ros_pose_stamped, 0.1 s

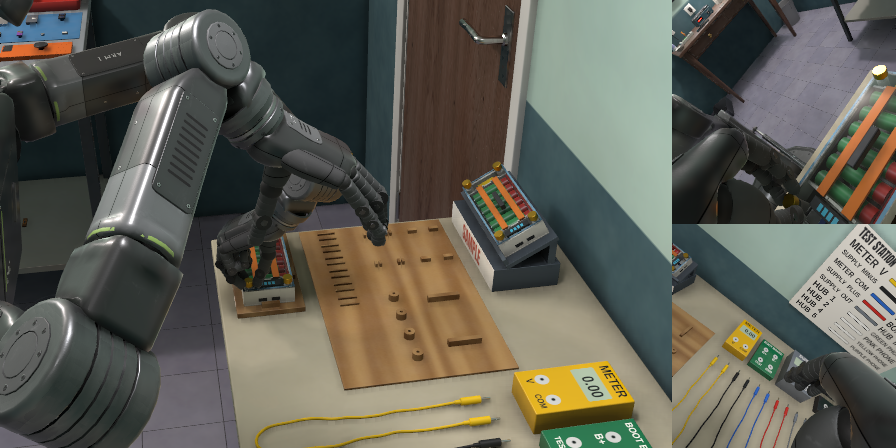R 434 -229 358, 0 0 -100, 100 0 0, 96, tips 15 -12 123, 21 106 124, 4 106 125, -13 107 122, -28 104 102. L 397 140 52, -1 0 -100, 91 -41 0, 7, tips 16 -36 125, 24 -58 125, 6 -57 126, -10 -43 57, -22 -41 52. Base. Camera 300 -1028 856, 16 84 -52, 98 -19 0
right_pose: {position: {x: 0.4343, y: -0.2293, z: 0.3575}, orientation: {x: -0.707, y: -0.707, z: -0.001, w: 0.000}}
right_gripper: {position: 0.0960}
right_thumb: {thumb_x: 0.0150, thumb_y: -0.0120, thumb_z: 0.1231}
right_index: {index_x: 0.0211, index_y: 0.1057, index_z: 0.1242}
right_middle: {middle_x: 0.0040, middle_y: 0.1062, middle_z: 0.1253}
right_ring: {ring_x: -0.0125, ring_y: 0.1067, ring_z: 0.1216}
right_little: {little_x: -0.0281, little_y: 0.1044, little_z: 0.1022}
left_pose: {position: {x: 0.3970, y: 0.1404, z: 0.0515}, orientation: {x: -0.840, y: -0.542, z: 0.002, w: 0.001}}
left_gripper: {position: 0.0070}
left_thumb: {thumb_x: 0.0163, thumb_y: -0.0355, thumb_z: 0.1248}
left_index: {index_x: 0.0237, index_y: -0.0581, index_z: 0.1252}
left_middle: {middle_x: 0.0059, middle_y: -0.0569, middle_z: 0.1255}
left_ring: {ring_x: -0.0102, ring_y: -0.0427, ring_z: 0.0568}
left_little: {little_x: -0.0217, little_y: -0.0414, little_z: 0.0515}
base: {forward: 0.0000, left: 0.0000, turn_left: 0.000}

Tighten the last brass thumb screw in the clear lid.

right_pose: {position: {x: 0.4343, y: -0.2295, z: 0.3575}, orientation: {x: -0.707, y: -0.707, z: -0.001, w: 0.000}}
left_pose: {position: {x: 0.3971, y: 0.1407, z: 0.0507}, orientation: {x: -0.833, y: -0.553, z: 0.002, w: 0.002}}
left_gripper: {position: 0.0000}
left_thumb: {thumb_x: 0.0163, thumb_y: -0.0375, thumb_z: 0.1238}
left_index: {index_x: 0.0237, index_y: -0.0571, index_z: 0.1252}
left_middle: {middle_x: 0.0059, middle_y: -0.0569, middle_z: 0.1245}
left_ring: {ring_x: -0.0102, ring_y: -0.0427, ring_z: 0.0558}
left_little: {little_x: -0.0217, little_y: -0.0414, little_z: 0.0505}
